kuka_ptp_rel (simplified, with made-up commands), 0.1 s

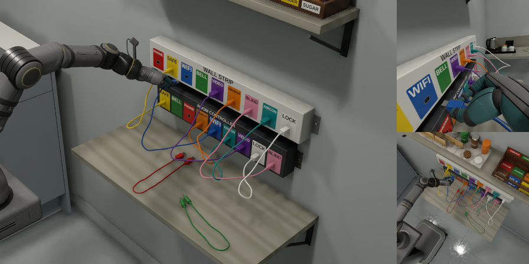R joints 24 28 32 87 95 -49 -21, 659 -103 279, 80 0 -60, 0 -100 0, 4, tips 14 28 104, 13 51 105, 5 38 53. Torso joints 574. Base. Camera -403 -1266 1139, 60 58 -55, 71 -70 3

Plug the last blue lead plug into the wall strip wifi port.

GRIP(0.0)
SET_thumb({thumb_x -0.1, thumb_y -2.8, thumb_z 1.0})
SET_index({index_x -0.3, index_y 2.8, index_z 1.1})
